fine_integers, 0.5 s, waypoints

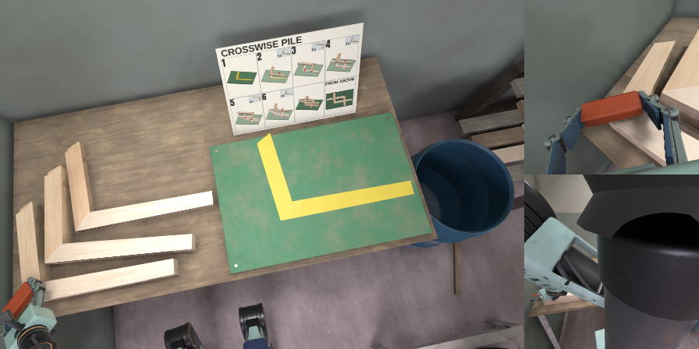R 411 432 70, 59 54 -60, 68 -73 1, 95. Base. Camera 291 -235 1061, 28 -6 -96, -26 -96 -2
41073,43221,7029,-23774,-9394,-11863,9514,0,0,0

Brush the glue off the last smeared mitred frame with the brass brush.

44472,39576,6733,-23879,-9463,-11740,8558,3,3,0
